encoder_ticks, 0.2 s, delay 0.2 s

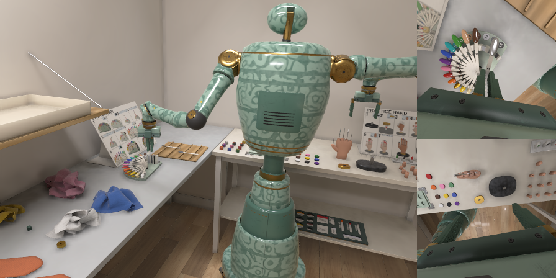R joints 13 95 -23 121 115 -91 57, 319 -439 292, 0 0 -100, 0 -100 0, 110. L joints -37 15 74 94 80 -115 -14, -40 625 109, 1 1 -100, 23 -97 -1, 7. Torso joints 447. Base. Camera -1342 18 654, 92 21 -32, 23 -97 2
2193,3131,1790,3426,3356,1010,2697,110,1628,2223,2893,3117,2962,744,1886,7,447,0,0,2048

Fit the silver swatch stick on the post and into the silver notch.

2193,3130,1791,3426,3355,1009,2698,110,1630,2222,2894,3110,2951,753,1864,4,447,0,0,2048
